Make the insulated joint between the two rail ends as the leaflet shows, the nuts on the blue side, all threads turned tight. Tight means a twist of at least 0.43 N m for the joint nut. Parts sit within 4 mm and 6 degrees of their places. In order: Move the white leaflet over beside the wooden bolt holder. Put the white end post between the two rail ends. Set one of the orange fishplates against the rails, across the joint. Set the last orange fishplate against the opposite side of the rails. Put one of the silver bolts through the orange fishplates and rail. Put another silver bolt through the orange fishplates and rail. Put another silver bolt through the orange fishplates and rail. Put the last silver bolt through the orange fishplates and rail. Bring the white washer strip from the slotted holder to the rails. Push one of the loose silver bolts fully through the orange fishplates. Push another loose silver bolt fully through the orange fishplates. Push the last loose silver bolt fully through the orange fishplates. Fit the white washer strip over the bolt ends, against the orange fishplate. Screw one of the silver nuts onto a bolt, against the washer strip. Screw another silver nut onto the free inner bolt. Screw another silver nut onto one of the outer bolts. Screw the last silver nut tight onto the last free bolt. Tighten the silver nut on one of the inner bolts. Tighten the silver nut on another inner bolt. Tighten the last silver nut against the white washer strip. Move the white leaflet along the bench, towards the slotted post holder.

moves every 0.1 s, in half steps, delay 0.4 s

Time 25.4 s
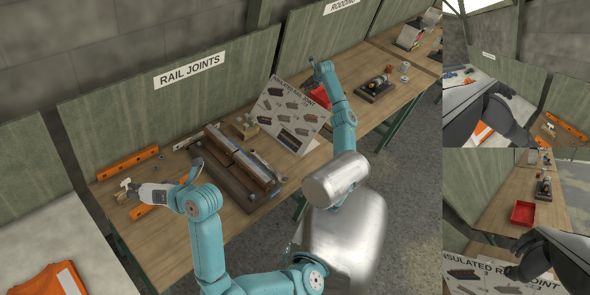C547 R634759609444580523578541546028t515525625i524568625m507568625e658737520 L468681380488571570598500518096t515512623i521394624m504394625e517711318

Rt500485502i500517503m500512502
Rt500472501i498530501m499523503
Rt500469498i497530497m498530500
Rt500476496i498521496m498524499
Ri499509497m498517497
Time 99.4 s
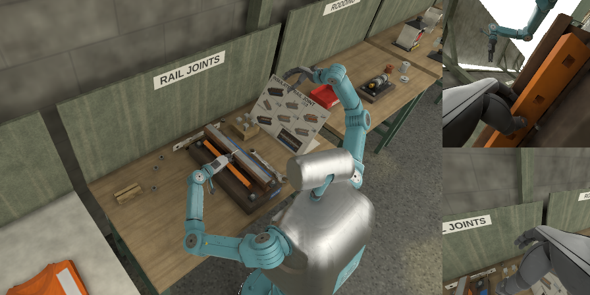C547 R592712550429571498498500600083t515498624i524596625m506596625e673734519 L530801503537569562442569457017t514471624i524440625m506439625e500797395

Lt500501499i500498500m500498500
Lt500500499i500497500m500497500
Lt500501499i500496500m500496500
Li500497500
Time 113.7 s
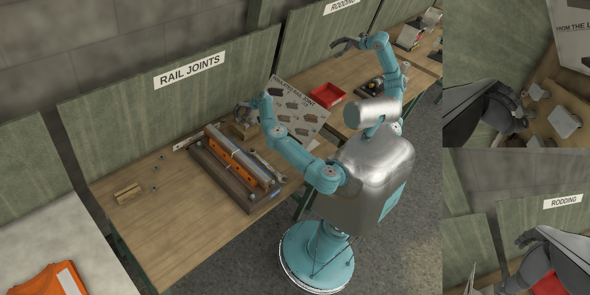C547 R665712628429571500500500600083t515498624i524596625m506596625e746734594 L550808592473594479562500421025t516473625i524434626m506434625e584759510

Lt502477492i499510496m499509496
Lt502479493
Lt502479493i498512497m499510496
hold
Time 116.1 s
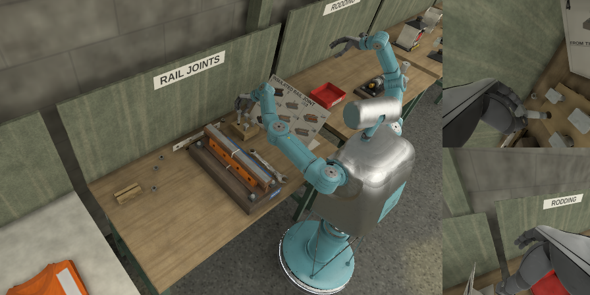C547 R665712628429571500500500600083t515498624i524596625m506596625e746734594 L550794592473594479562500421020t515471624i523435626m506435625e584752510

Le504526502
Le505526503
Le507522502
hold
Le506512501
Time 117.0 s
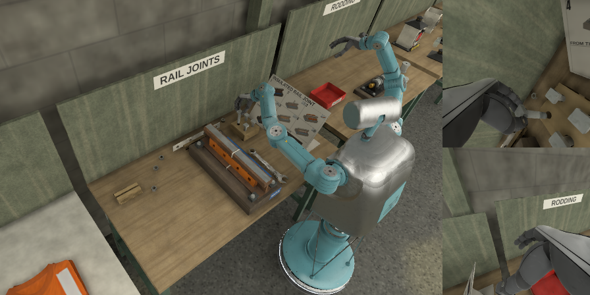C547 R665712628429571500500500600083t515498624i524596625m506596625e746734594 L550794592473594479562500421020t515471624i523435626m506435625e585758511

L492456484502504499500
L483442470503508495500
L476440455505512491500
L465436438505516488500
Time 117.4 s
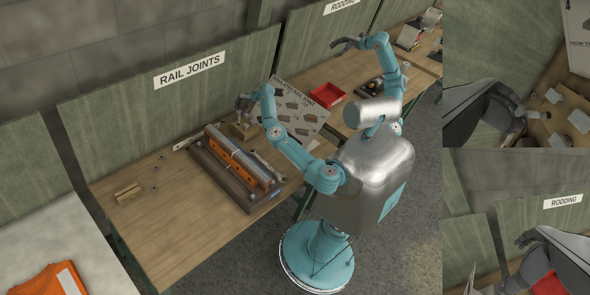C547 R665712628429571500500500600083t515498624i524596625m506596625e746734594 L550793592473594479562500421020t515471624i523435626m506435625e585759511

L458432426509518485500
L450432417510518481500
L446438409512518480500e443490418
L444444404513518479500e449492415
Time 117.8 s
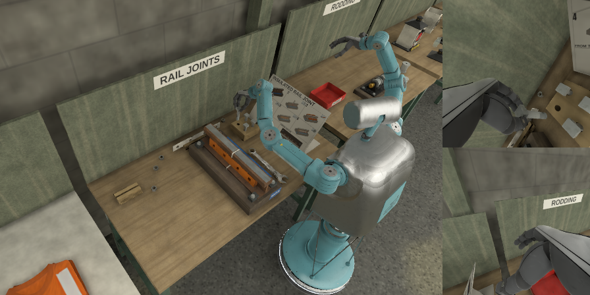C547 R665712628429571500500500600083t515498624i524596625m506596625e746734594 L546781585476596483556500417020t515471624i523436626m507436625e577757505

L443450399514518476500e458494418
L442460398515516475500
L441470393517512473500
L441480390517510470500
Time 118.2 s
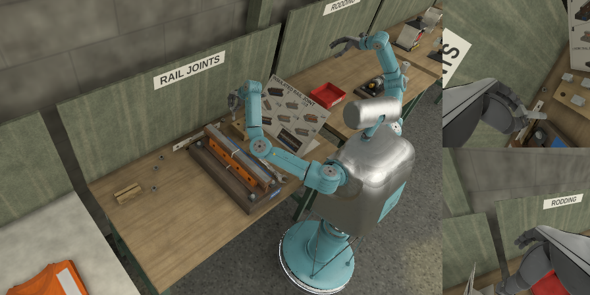C547 R665712628429571500500500600083t515498624i524596625m506596625e746734594 L535768567487599494544500410020t515471624i523436626m507436625e564756489

L443488389519508469500
L447502388519506466500
L451514387520502465500
L457528385521498462500
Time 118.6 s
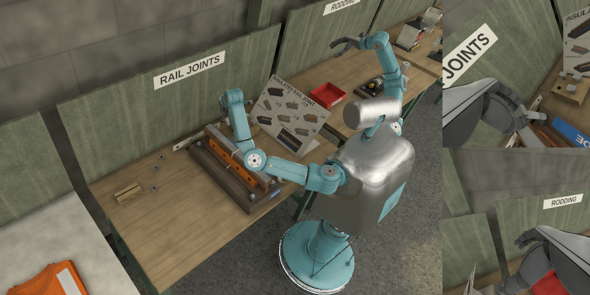C547 R665712628429571500500500600083t515498624i524596625m506596625e746734594 L523760546506600506534504406020t515471624i523436626m507436625e556756472

L461540387521494459500t503479493
L471554392520492458500
L479564396520490458500
L491576401519486456500
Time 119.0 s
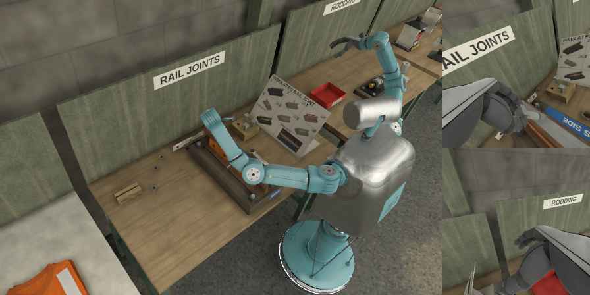C547 R665712628429571500500500600083t515498624i524596625m506596625e746734594 L513761522531593520533510406020t515471624i523436626m507436625e553758458

L501584406519484456500
L513590415517484458500
L522594425515482459500e537562426
L534590444512484461500e547566431
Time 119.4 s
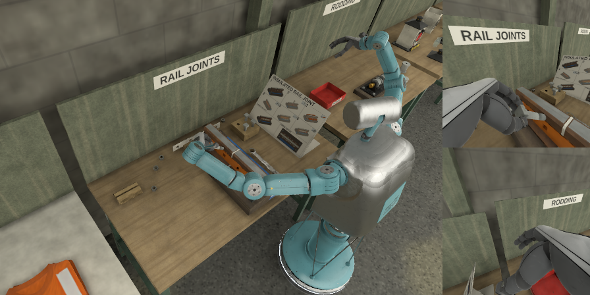C547 R665712628429571500500500600083t515498624i524596625m506596625e746734594 L508773500555575536542512410020t515471624i523436626m507436625e553765444

L544582459511486466500e552574444
L549570478508488472500e554572456
L550548498503492482500
L540524508502496490500
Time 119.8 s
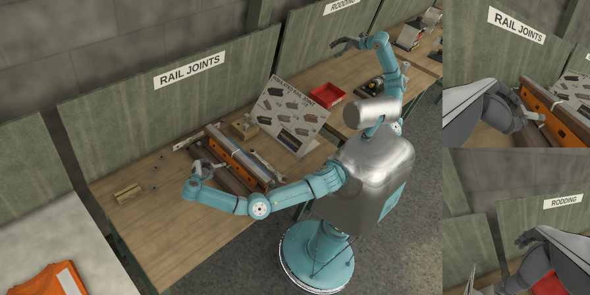C547 R665712628429571500500500600083t515498624i524596625m506596625e746734594 L511791483569550552557507418020t515471624i523436626m507436625e559778429

L521510506
L504504502500500497500
hold
hold
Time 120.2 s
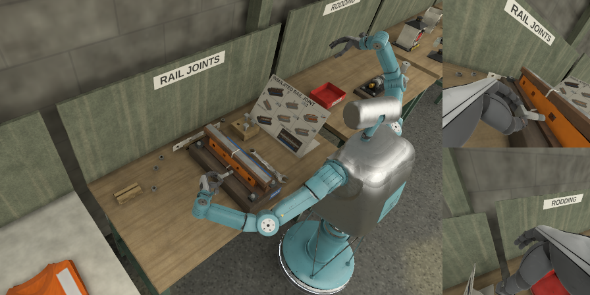C547 R665712627429571500500500600083t515498624i524596625m506596625e746734594 L522803480572535560564501423020t515471624i523436626m507436625e570792418

L501498502502500499500
L504498505503498495500
L508500506504498492500t504479493
L509502508504498492500
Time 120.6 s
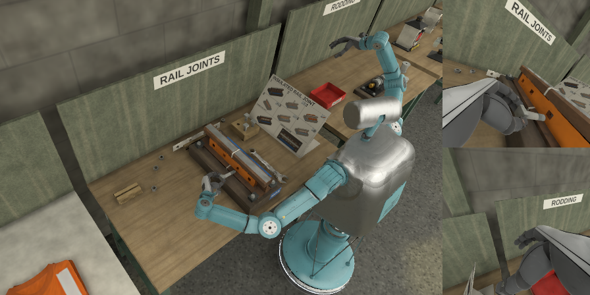C547 R665712628429571500500500600083t515498624i524596625m506596625e746734594 L523804481572534560564500423020t515471624i523436626m507436625e572794417

L509502508504498492500
L509500508503498495500
L509498508503500497500
L509498508
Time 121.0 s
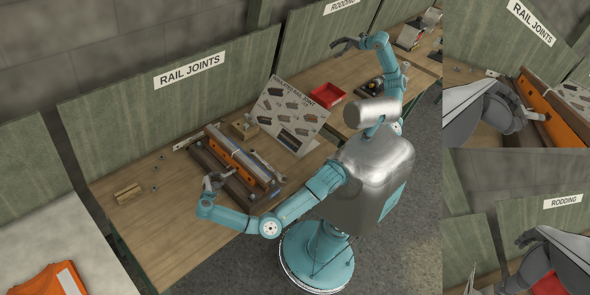C547 R665712628429571500500500600083t515498624i524596625m506596625e746734594 L524803482573530561565499424020t515471624i523436626m507436625e573795417

L509500508
L508500506
L508500506
L509500508
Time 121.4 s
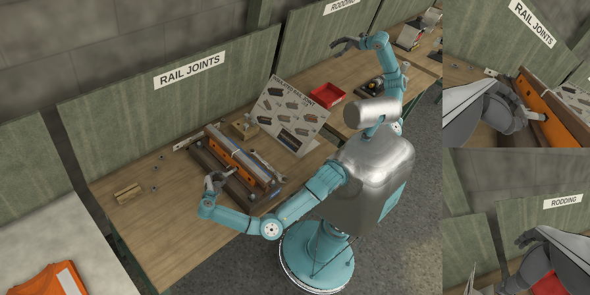C547 R665712628429571500500500600083t515498624i524596625m506596625e746734594 L526803484573526563565499424020t516471624i523436626m507436625e574798417

L509500508
L509498508
L509498508
L509500508
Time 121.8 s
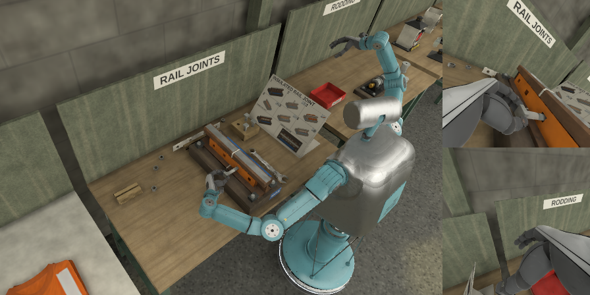C547 R665712628429571500500500600083t515498624i524596625m506596625e746734594 L528803485573526563565499424020t516471624i523436626m507436625e576799416

L508500506
L508500506
L511498507
L511498507
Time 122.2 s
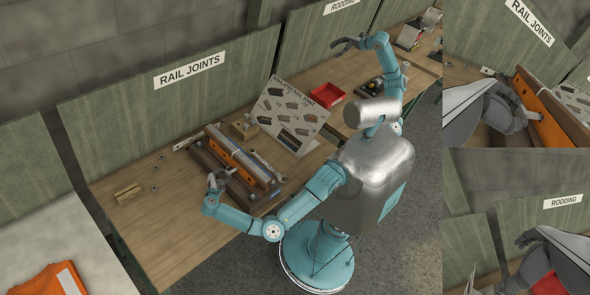C547 R665712628429571500500500600083t515498624i524596625m506596625e746734594 L530803487574526562565499424020t516471624i523436626m507436625e577800416

L509500508
L508500506
L509500508
L509498508
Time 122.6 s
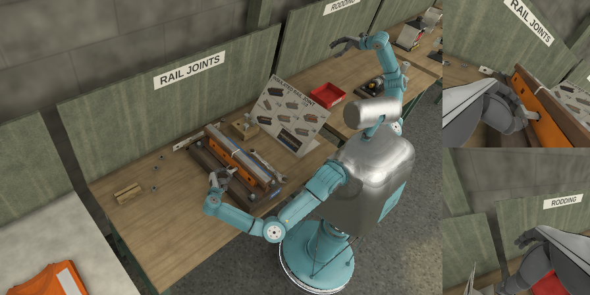C547 R665712628429571500500500600083t515498624i524596625m506596625e746734594 L532803488573526563565499424020t516471624i523436626m507436625e578801415

L509500508
L509500508
L509500508
L508498506
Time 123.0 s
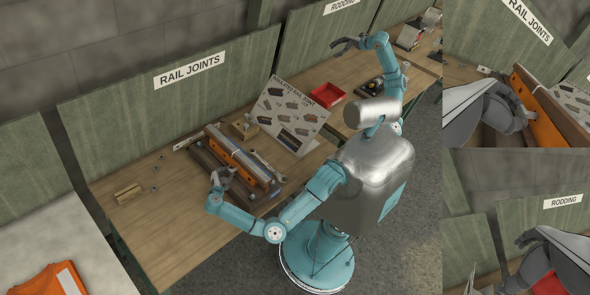C547 R665712628429571500500500600083t515498624i524596625m506596625e746734594 L534803490573526563565499424020t516471624i523436626m507436625e579802415

L508498506
L509500508
L509500508
L509500508
